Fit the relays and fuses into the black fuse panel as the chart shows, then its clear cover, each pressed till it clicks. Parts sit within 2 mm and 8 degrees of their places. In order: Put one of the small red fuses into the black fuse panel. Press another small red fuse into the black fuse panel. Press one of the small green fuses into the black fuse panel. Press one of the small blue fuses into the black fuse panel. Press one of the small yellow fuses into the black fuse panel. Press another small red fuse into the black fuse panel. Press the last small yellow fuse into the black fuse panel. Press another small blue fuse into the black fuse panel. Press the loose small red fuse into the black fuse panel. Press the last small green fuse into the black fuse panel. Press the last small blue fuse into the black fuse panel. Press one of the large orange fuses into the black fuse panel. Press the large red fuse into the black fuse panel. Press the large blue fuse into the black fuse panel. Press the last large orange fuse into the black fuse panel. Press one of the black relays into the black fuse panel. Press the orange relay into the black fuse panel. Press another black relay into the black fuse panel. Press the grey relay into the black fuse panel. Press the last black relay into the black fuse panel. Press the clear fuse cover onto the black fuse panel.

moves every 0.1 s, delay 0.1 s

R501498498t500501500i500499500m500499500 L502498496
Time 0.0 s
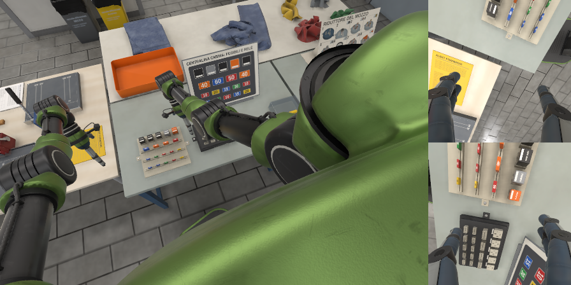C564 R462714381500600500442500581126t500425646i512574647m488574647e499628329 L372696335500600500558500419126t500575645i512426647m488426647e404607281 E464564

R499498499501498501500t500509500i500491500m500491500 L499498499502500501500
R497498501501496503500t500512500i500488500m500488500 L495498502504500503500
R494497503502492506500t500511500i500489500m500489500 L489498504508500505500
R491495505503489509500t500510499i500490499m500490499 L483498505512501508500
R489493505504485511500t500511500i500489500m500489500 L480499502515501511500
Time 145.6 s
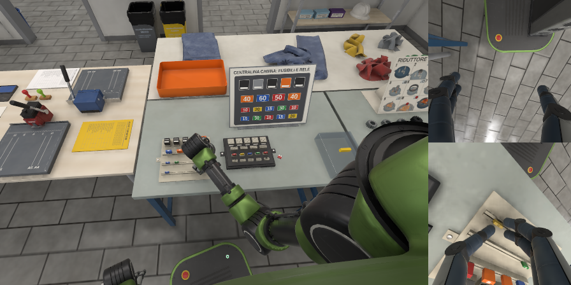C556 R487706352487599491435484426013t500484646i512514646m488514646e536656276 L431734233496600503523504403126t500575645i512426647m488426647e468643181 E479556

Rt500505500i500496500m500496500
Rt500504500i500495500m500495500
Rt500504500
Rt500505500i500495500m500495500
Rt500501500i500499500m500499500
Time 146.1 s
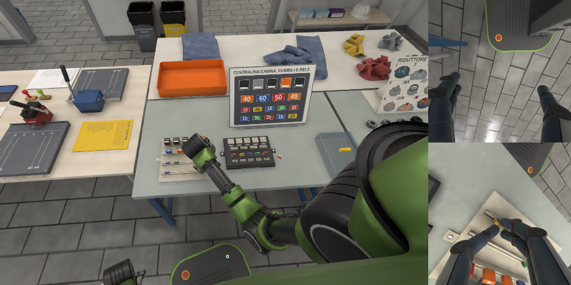C556 R487706352487599491435484426000t500491645i512509647m488508646e536656276 L431734233496600503523504403126t500575645i512426647m488426647e468643181 E479556

Rt500505497i500495497m500497498
R500495499t500510494i500490495m500493496
R501489499t500514492i500487494m500490495
R502480500
R505473500t500511495
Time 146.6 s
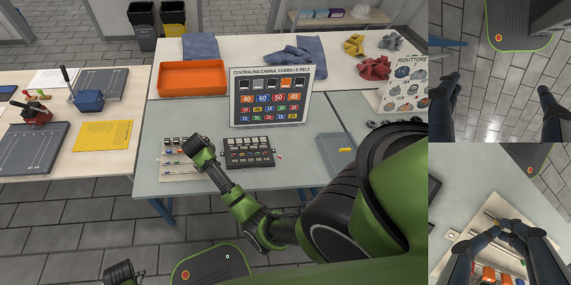C556 R487704352487599491435484426000t500495643i512508646m488502644e536656276 L431734233496600503523504403126t500575645i512426647m488426647e468643181 E479556

R517471503499500500500
R532473505i500487494
R549482508498501500500
R561491510498501500500
R568497511497501500500
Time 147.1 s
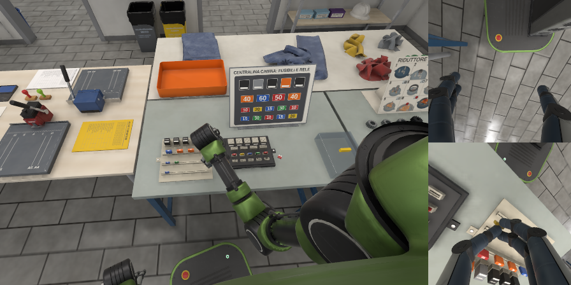C556 R498694354486598489435483426000t500495644i512508646m488502644e538656276 L431734233496600503523504403126t500575645i512426647m488426647e469643181 E479556

R571499512497501499500
R571499512
R571500512498501499500
R571500511498501500500
R571500512498501500500
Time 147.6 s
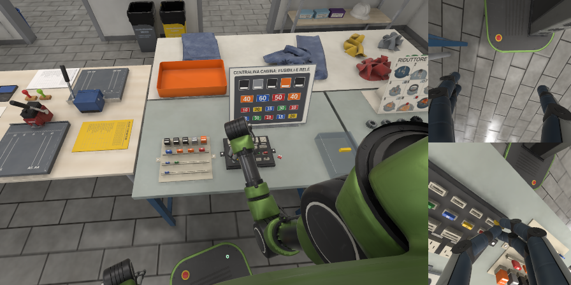C556 R527694359486598486434480428000t500495644i512508646m488502644e543657273 L431734233496600503523504403126t500575645i512426647m488426647e468643181 E479556

R570499512498501499500
R567500512498501499500
R561501510498501499500
R552505508
R537510506499500499500
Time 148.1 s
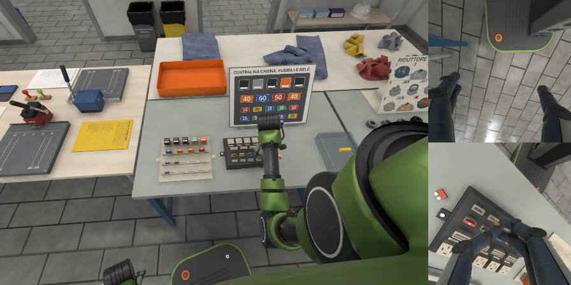C556 R554694363485597482433477430000t500495644i512508646m488502644e547656276 L431734233496600503523504403126t500575645i512426647m488426647e468643181 E479556

R523515503
R511515501
R504511500t500510495i500486493
hold
hold
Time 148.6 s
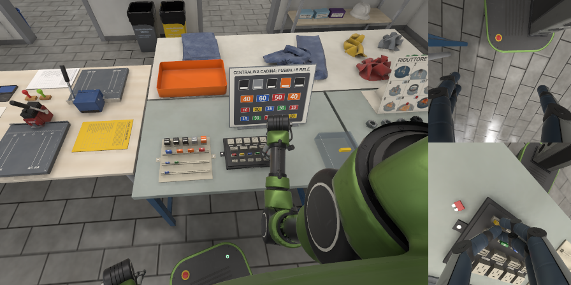C556 R562699364486597481433477430000t500495644i512508646m488502644e548656278 L431734233496600503523504403126t500575645i512426647m488426647e468643181 E479556

hold
hold
R500500499498501500500t500517491i500481490m500488494
R499500500496501501500t500521487i500477487m500485491
R499501500
R499502500t500521487i500476487m500486492
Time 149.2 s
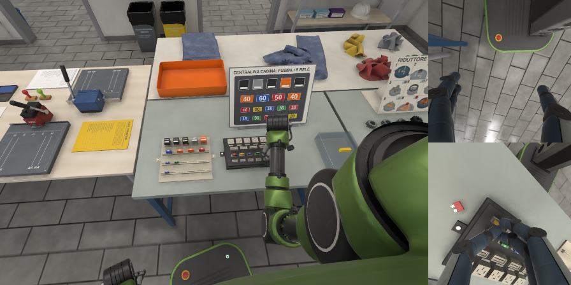C556 R562700364486597480432476430000t500496643i512508646m488500643e548656279 L431734233496600503523504403126t500575645i512426647m488426647e468643181 E479556

R499503499t500520488
R498503499
R498502500
hold
R499501501
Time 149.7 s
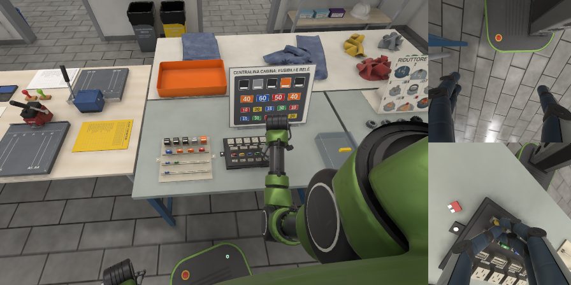C556 R562701364485596478432474431000t500496643i512507646m488500643e548656280 L431734233496600503523504403126t500575645i512426647m488426647e468643181 E479556

R501501501
hold
R502501498
R501503498
R500506498
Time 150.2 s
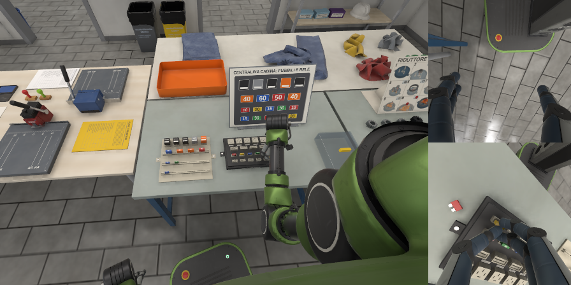C556 R562701365485596478432474431000t500496643i512507646m488500643e549656281 L431734233496600503523504403126t500575645i512426647m488426647e468643181 E479556

R500509498
R500512498
hold
R500508498
R499503498t500518490i500475486
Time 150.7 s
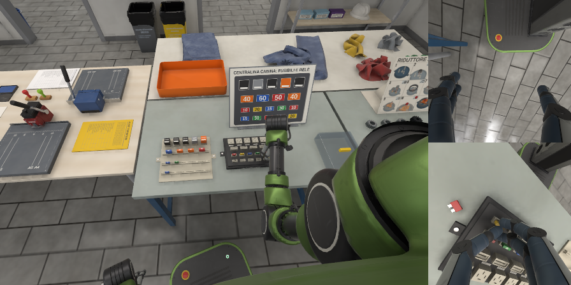C556 R562702366485597479432474431000t500497642i512508646m488500643e549656281 L431734234496600503523504403126t500575645i512426647m488426647e468643181 E479556

R499500498
R499499498
R500500498
R500500498
hold
hold
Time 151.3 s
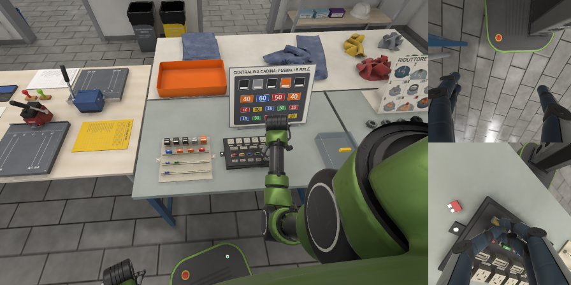C556 R562702365485596478432474431000t500496643i512507646m488500643e548656280 L431734233496600503523504403126t500575645i512426647m488426647e468643181 E479556

Rt500510495i500487494m500493497
Rt500501500i500500501m500500501
Rt500499500i500501500m500501500
Rt500497500i500502500m500502499
Rt500496500i500503499m500503499
Rt500493501i500505500m500507501
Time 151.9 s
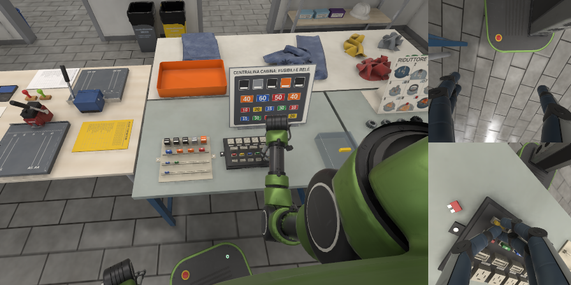C556 R562702365485596478432474431000t500495643i512510646m488502644e548656280 L431734233496600503523504403126t500575645i512426647m488426647e468643181 E479556

Rt500490502i500506500m500509502
Rt500488503m500509502
Rt500487504i500501500m500506502
Rt500488504m500504501
Rt500495502
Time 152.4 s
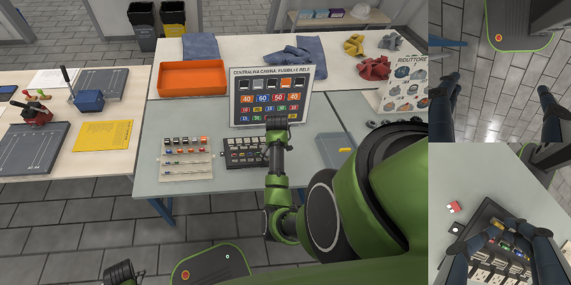C556 R562702365485596478432474431011t500486644i512516646m488512645e549656280 L431734233496600503523504403126t500575645i512426647m488426647e468643181 E479556

R500499500t500500501m500502501
R500498500
Rt500501501
R500497500502499500500t500501500
R499496499505498500500
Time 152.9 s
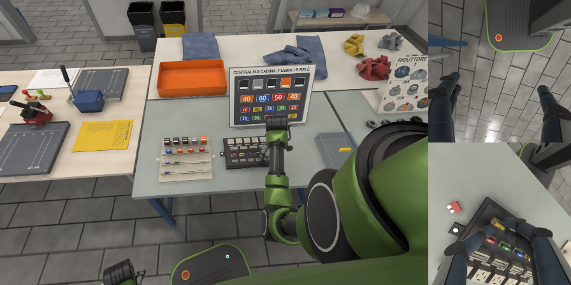C556 R562702365485596478432474431015t500483646i512515646m488515647e548656280 L431734233496600503523504403126t500575645i512426647m488426647e468643181 E479556

R499494498509497499500t500501499
R499492498511497499500t500501499
R499492497510497499500
R500493498
hold
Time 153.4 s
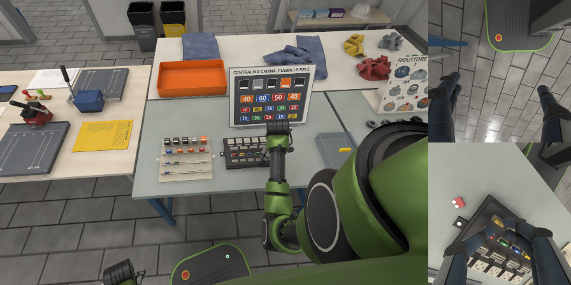C556 R562699365487599489435483426014t500484645i512515646m488515647e548657274 L431734233496600503523504403126t500575645i512426647m488426647e468643181 E479556

hold
hold
Rt500504500i500497500m500495500
Ri500496500
Rt500505500m500495500
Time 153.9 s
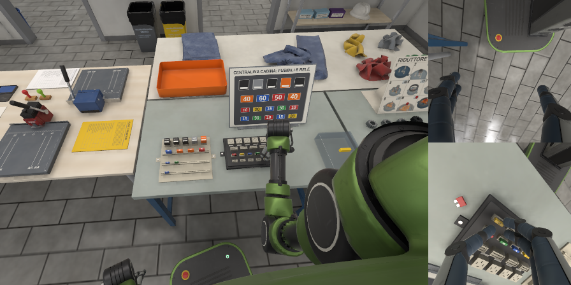C556 R562699365487599490435484425010t500486645i512514646m488513647e548657273 L431734233496600503523504403126t500575645i512426647m488426647e468643181 E479556

Rt500505500i500496500m500494500
Rt500505500i500496500m500494500
Rt500505500i500496500
Rt500504500i500496500
R500501500i500496500
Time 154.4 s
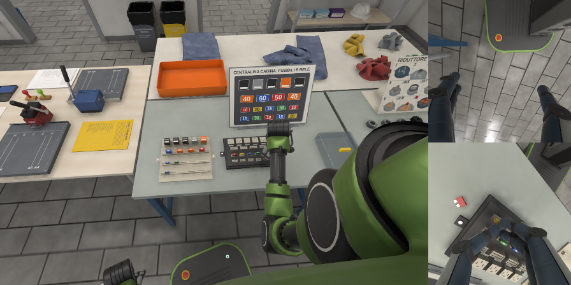C556 R562699365487599490435484426000t500492645i512508646m488506647e548657273 L431734233496600503523504403126t500575645i512426647m488426647e468643181 E479556

R500503499t500506497i500496498m500494497
R500505499t500516491i500489494m500486493
R500506499t500524485i500482490m500480489
R500506499t500524484i500482490m500479488
R499507498t500524484i500480489m500480488
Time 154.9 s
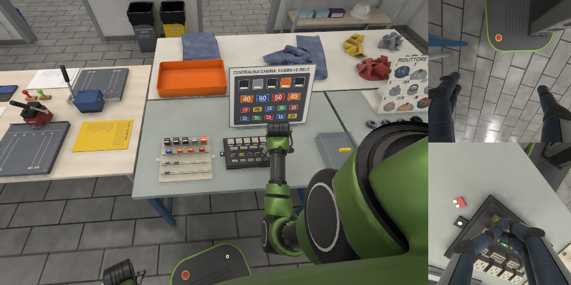C556 R562700365487599491435484425000t500497643i512505645m488501645e548657273 L431734233496600503523504403126t500575645i512426647m488426647e468643181 E479556

R499509498m500481489
R499509498
Rt500523485
hold
hold
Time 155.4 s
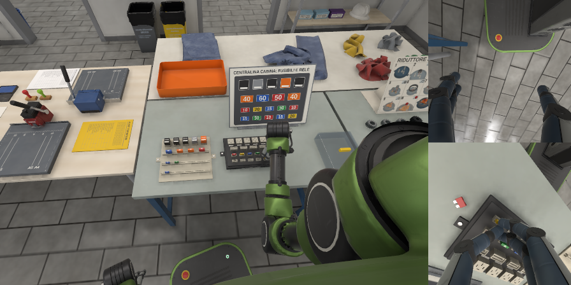C556 R562701365487599491435485425000t500498643i512506646m488500645e548657273 L431734234496600503523504403126t500575645i512426647m488426647e468643181 E479556

R499505498t500520488i500481491m500484491
R499502498t500507496i500492496m500496497
R499500498t500492501i500504500m500510501
R499498498t500486503i500508501m500514502
R499494498i500510502
R499489499
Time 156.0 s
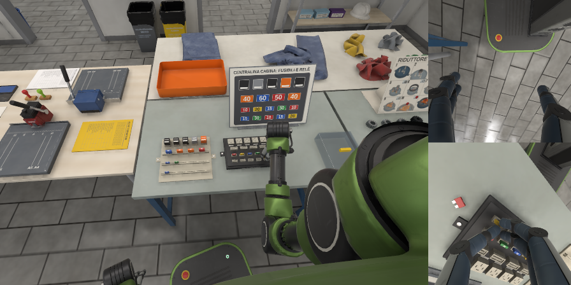C556 R562700364487599490435484426003t500489644i512510646m488509646e547657272 L431734233496600503523504403126t500575645i512426647m488426647e468643181 E479556

R497484499i500503500
R493481499t500499500
R481484499
R468488499
R453494498
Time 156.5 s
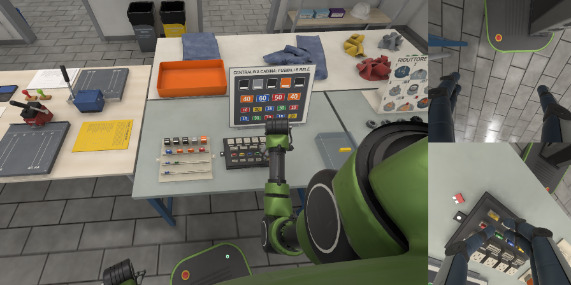C556 R558695364487599490435484426013t500484646i512515646m488514647e547657273 L431734233496600503523504403126t500575645i512426647m488426647e468643181 E479556

R443497497
R435499497
R431499497
R429500498
R428500498
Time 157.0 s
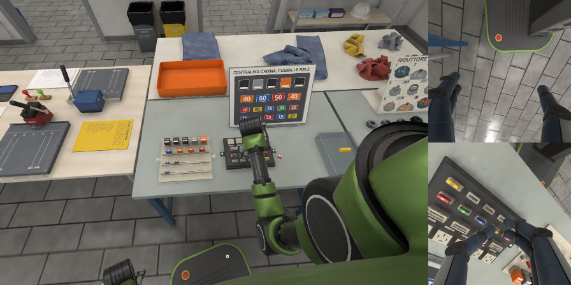C556 R537694364488599490435485425013t500484646i512515646m488514647e545657273 L431734233496600503523504403126t500575645i512426647m488426647e468643181 E479556

R428500497
R428499497
R428499497
R428499497
R428499497
